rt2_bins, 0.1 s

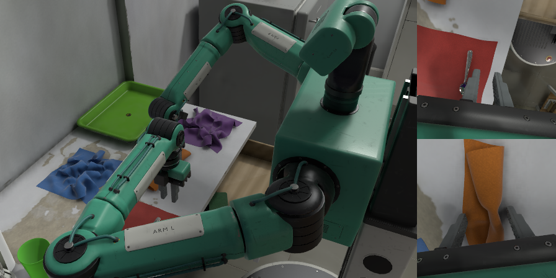R 545 -95 771, -1 -1 -100, -100 1 1, 66. L 422 116 872, 0 0 -100, -100 0 0, 22. Base. Camera 14 796 1692, 31 -72 -62, -91 -40 1

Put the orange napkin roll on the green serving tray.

0 128 128 128 128 128 128 102 128 128 128 128 128 128 204 128 128 128
